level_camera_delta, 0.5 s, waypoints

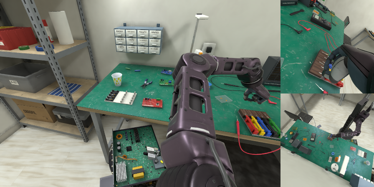R 498 360 446, 3 99 14, 95 2 -32, 0, tips 15 34 90, 17 42 91, 6 37 54, -8 36 48, -18 35 44. Base. Head -54 36. Camera 449, 0 57 82, 100 1 0

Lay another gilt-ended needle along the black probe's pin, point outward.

R570553480501503500500t501504498i500496498m500500500r500499500l500500500 B500500500
